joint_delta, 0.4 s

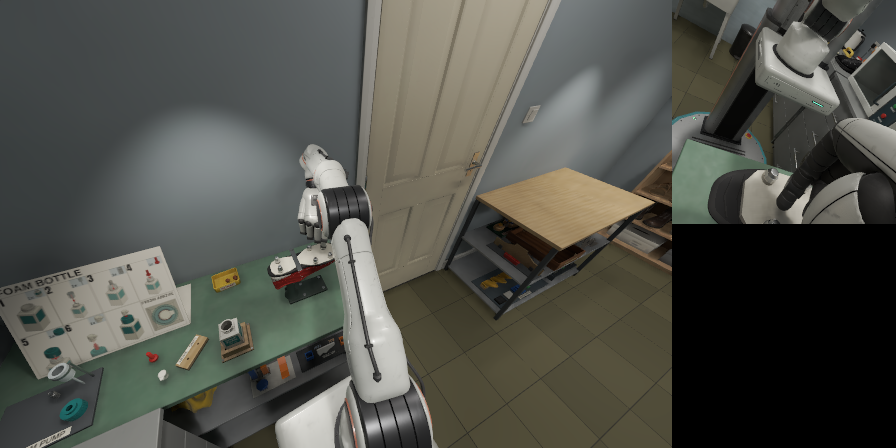R joints 15 50 56 -54 149 129, 601 -139 218, -4 2 -100, -91 42 4, 21, tips 21 37 177, 21 97 178, 9 61 105, -14 56 93, -30 55 84. Torso joints 559. Base. Camera 18 116 835, 67 -36 -65, -47 -88 0

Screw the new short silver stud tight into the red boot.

R408443600356373250499t500499500i500500500m500500500r500500500l500500500 B500500500
